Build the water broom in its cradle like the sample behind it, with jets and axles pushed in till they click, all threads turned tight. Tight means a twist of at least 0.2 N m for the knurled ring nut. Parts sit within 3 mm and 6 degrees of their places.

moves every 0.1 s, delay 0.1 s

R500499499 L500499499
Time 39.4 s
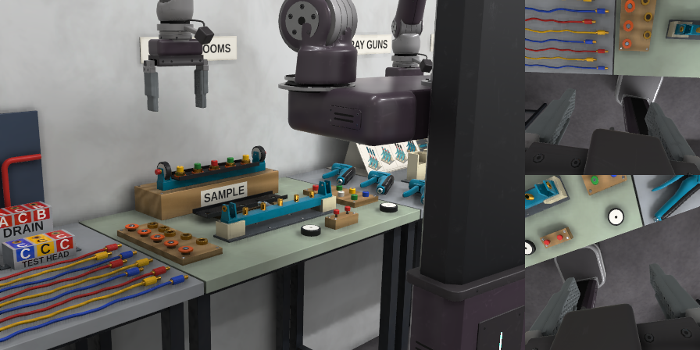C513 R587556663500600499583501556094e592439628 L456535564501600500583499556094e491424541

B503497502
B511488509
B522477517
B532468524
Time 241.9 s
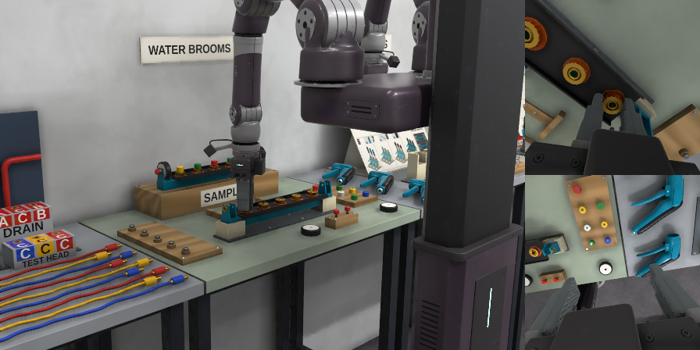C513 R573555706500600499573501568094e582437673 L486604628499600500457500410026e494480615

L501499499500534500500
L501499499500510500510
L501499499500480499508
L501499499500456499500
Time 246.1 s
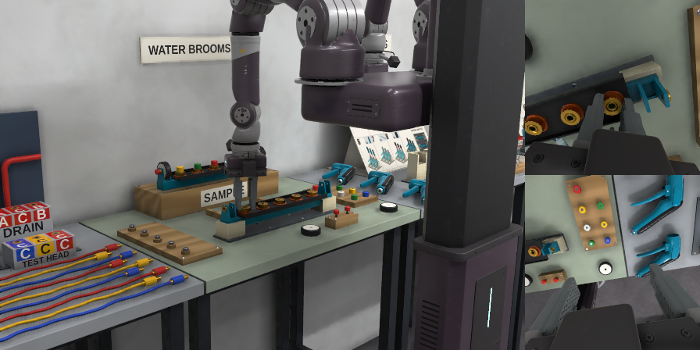C513 R573556706500600499573501568094e582437673 L486604628500600500400500495024e491479619

L500500500500556500500
L501499501501556500500
L501499501501557500500
L501499501500557501500
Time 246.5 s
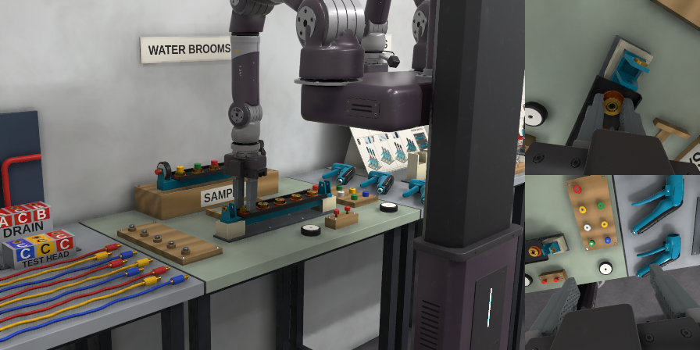C513 R573555706500600499573501568094e582437673 L486604628500600501427500569024e491479618

Re499500500 L501499500500557501500e503501497
L501499500500557501500
Re499501501 L501499500500556501500e505502492
L501499500500556501500e503502494
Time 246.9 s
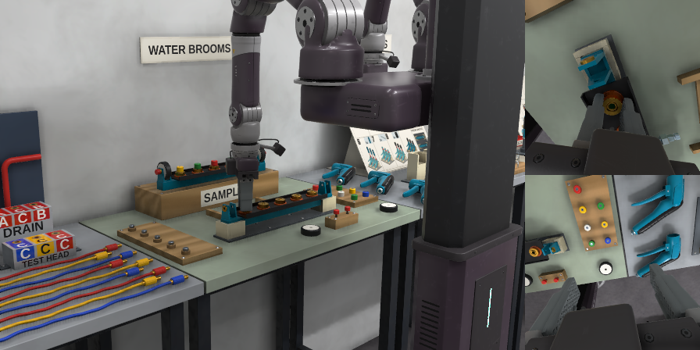C513 R573556706500600499573501568094e582437673 L486605628500600501501499600024e493479616

Re500501501 L502499500500557500500e503502494
L502499500500556500500
Re499500501 L501499499500556500500e502502496
L501499499499556500500
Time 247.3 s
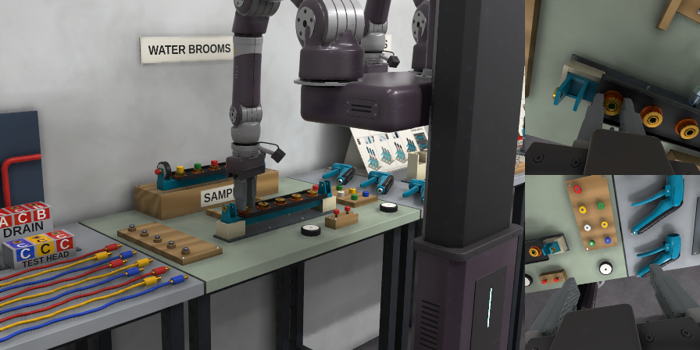C513 R573555706500600499573501568094e582437673 L486605628500600501574500568024e494480614

L501499499500556501500
Re500501501 L501499499500557501500e502501497
L501499499500557501500
L501499499500556501500
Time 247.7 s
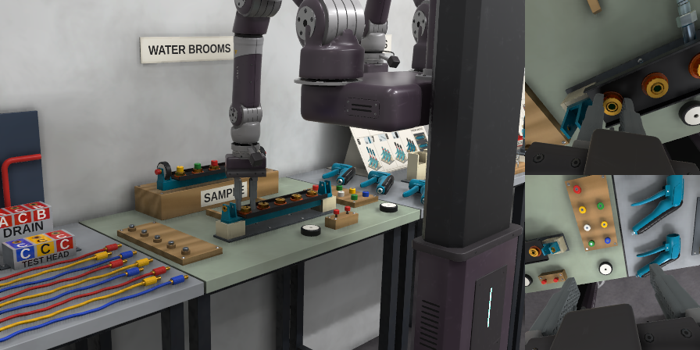C513 R573555706500600499573501568094e582437673 L486605628500600501600500492024e494480613

L500499499500556501500
L500499499500556501500
L500499499500557502500
L500499499501557502500
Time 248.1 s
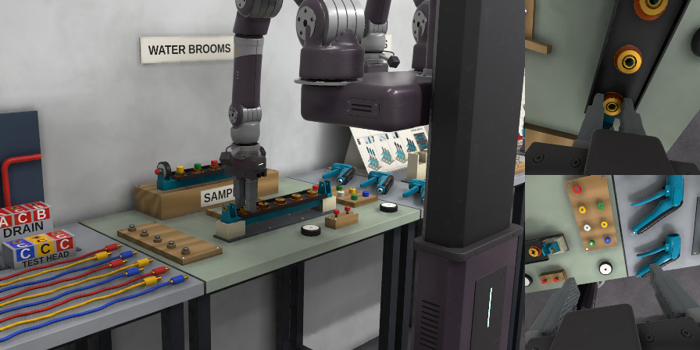C513 R573556706500600499573501568094e582437673 L486605628501600500563500422024e495480613

Re499500500 L500499499501556501500e502501497
L500499500500556501500
L500499500500556501500
L500499500500557501500
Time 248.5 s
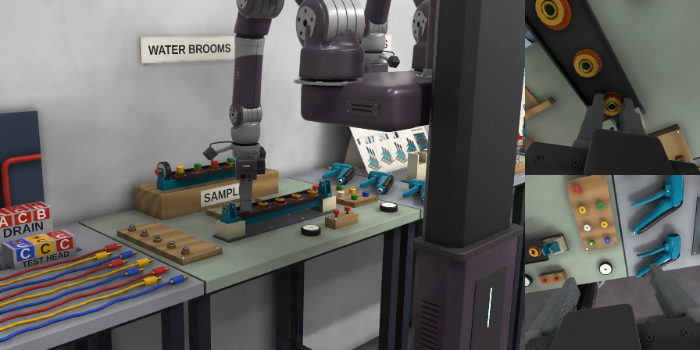C513 R573555706500600499573501568094e582437673 L486605628500600500487500401024e495481612

L500499500501553501500
L500499500501534501500
L500499500500509500510
L500499500500480500500
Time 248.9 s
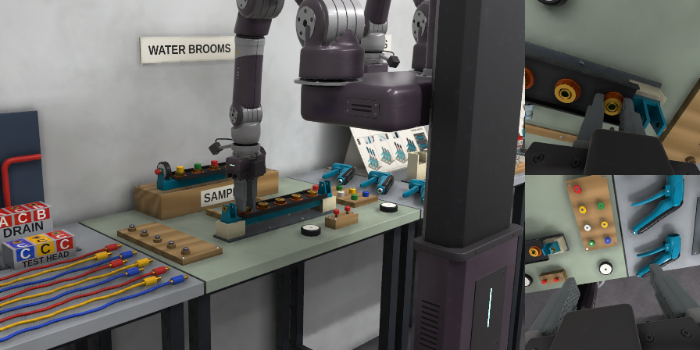C513 R573555706500600499573501568094e582437673 L486605628500600501433501426029e495481612

L500499499501457499500
L500499499501446499500e500501499
L500500498500444499500
L501500498500444499500
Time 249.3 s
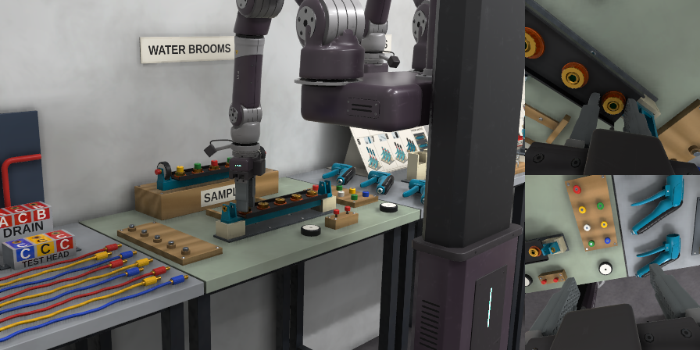C513 R573556706500600499573501568094e582437673 L486605628500600501487501401034e495481612

L500499499500444499500e499500502
L500499500500443499500
L500499499500443500500
L501500498500443500500
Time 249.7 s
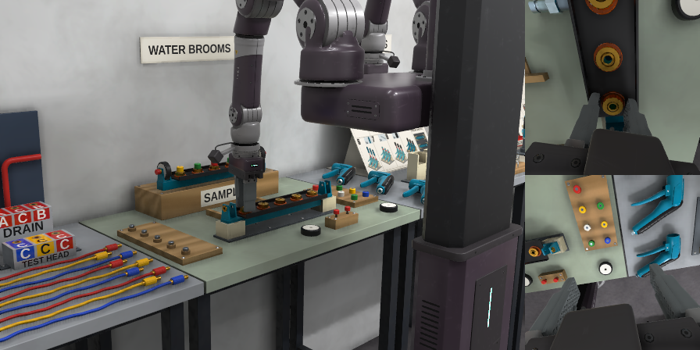C513 R573556706500600499573501568094e582437673 L486605628500600501563500423034e494480613

L500500499500444499500
L500499499501444499500
Re500500501 L500499499501444499500e500500499
L500499499500443499500
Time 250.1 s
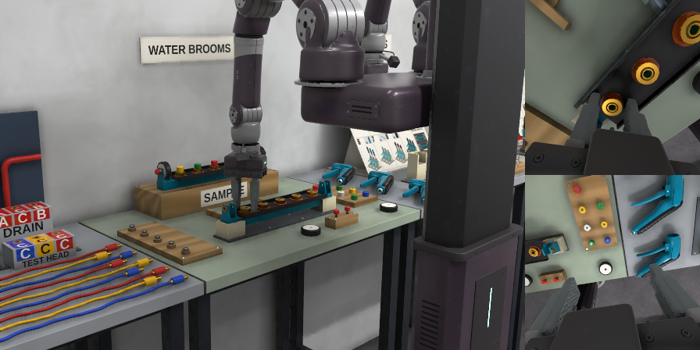C513 R573556706500600499573501568094e582437673 L486605628500600501600500493034e494480614

L500499499500444499500
L500500498500443499500e497500504
L500499499501444499500
L500499499500444499500e499500502
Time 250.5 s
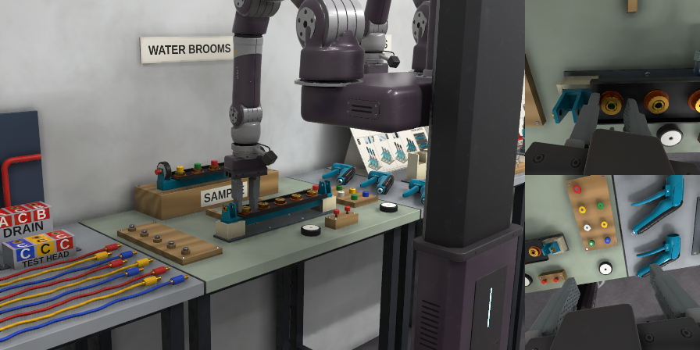C513 R573555706500600499573501568094e582437673 L486605628500600501573499568034e493480615

L500499499500444500500
L500499499500444500500
L500500499500444500500
L500500499501444499500
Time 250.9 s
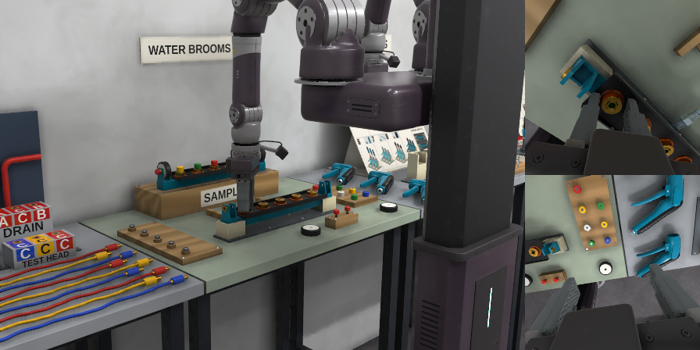C513 R573556706500600499573501568094e582437673 L486605628500600501500499600034e491479618

L500499499501444499500
L500498498500444500500
L500499497500448500500
L499500498500467500500
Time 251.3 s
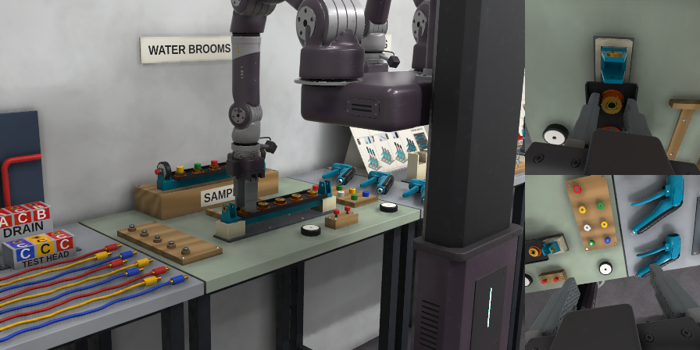C513 R573555706500600499573501568094e582437673 L487605628500600501427500569034e491479619

L499500500500488500500
hold
L500499499501501500482
hold
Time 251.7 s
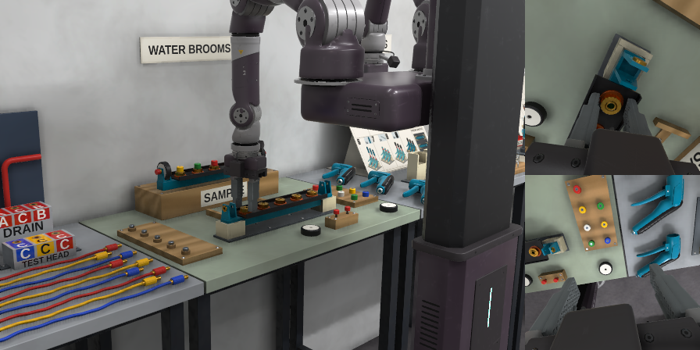C513 R573556706500600499573501568094e582437673 L486605628500600501415500553034e491479619

hold
L500499499
hold
hold
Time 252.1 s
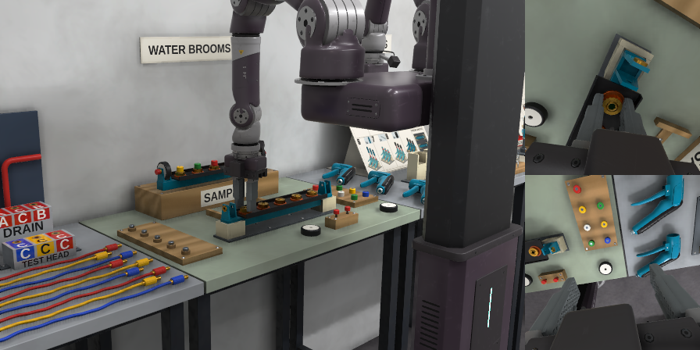C513 R573555706500600499573501568094e582437673 L486605628501600501415500553025e491479618

hold
hold
hold
L499499498
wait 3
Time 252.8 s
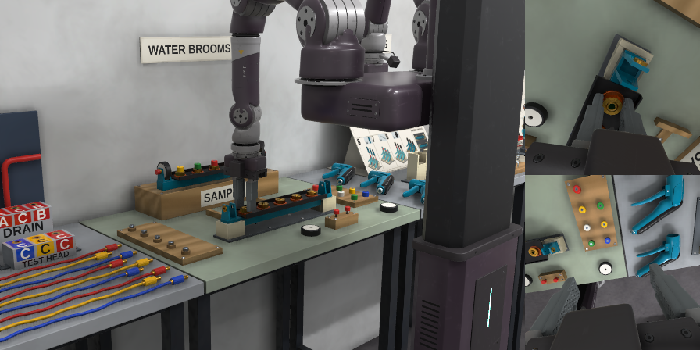C513 R573556706500600499573501568094e582437673 L486605628501600501416500553025e491479618

L499499498500520501500
L500499498500541501500
L500499499500551501500
L501499500500552501500
